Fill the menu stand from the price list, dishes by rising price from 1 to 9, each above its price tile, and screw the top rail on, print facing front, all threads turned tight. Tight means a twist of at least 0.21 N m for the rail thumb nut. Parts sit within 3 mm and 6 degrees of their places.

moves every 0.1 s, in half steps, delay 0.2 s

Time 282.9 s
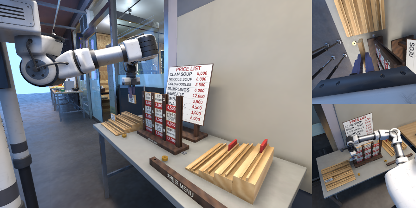C510 R464530489500600500580500560009e492468406

R596442422
R596442422
R596442422
R598440422
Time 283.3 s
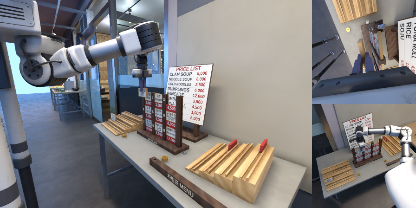C510 R484518474500600500580500560009e495464386

R596440422
R596440422
R596442422
R593452425
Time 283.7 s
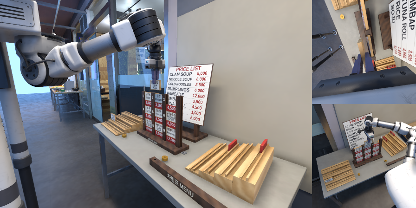C510 R503506458499600500580500560009e494460371

R573498441
R550548460499500498500
R525566479
R510550494
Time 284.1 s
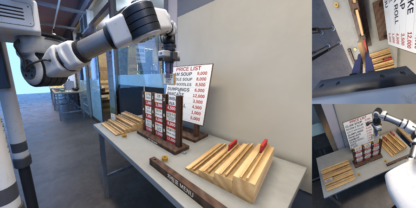C510 R520501445499600500580500560009e492459362

R500526500
hold
hold
hold
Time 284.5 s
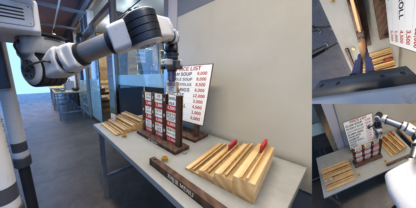C510 R522510443500600500580500560009e493464359

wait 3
R500504498495500497500
R500508498488500491500
R500514500488500491500
R500516502
R500518502
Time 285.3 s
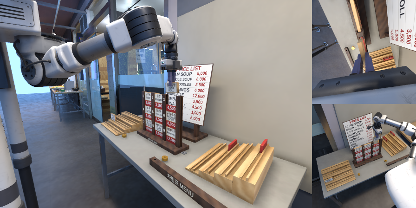C510 R522510443503600496580500560009e493463360

R497520503502500500500
R498526501507500506500
R503536497512500509500
R503542497512500509500
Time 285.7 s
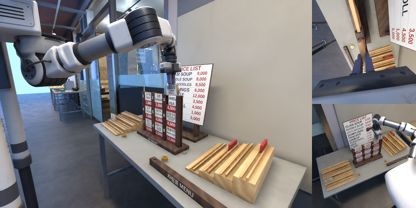C510 R522514443505600494580500560009e493464361

R502544499
R500542500
R500540498
R500526498
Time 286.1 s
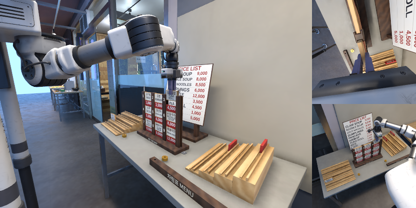C510 R522521443500600500580500560009e494470358

hold
hold
R500500500500500500522
hold
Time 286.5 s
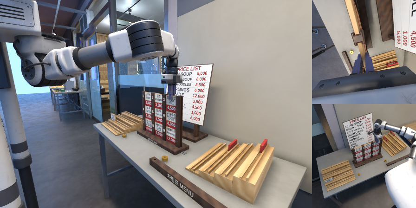C510 R522527443500600500580500560009e495473357

hold
hold
hold
hold
hold
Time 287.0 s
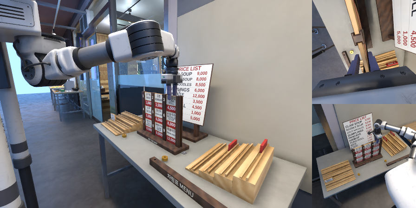C510 R522527443500600500580500560031e495473357

hold
R500484500500500500513
R500462500
R497426497
R491410488
R474448453
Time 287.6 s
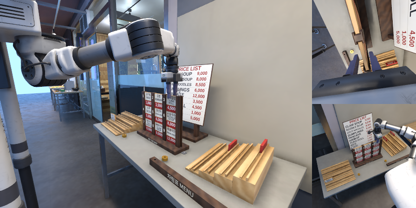C510 R522524443500600500580500560031e494471357

R457510418
R450562398
R450582398
R457592402498500501500e459554402
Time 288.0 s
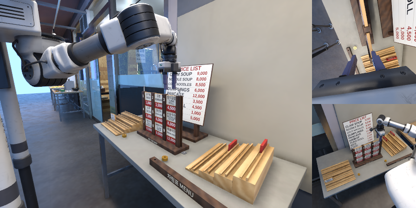C510 R518514434500600500580499560044e491466349

R464596406
R472602407
R480606409
R489608413
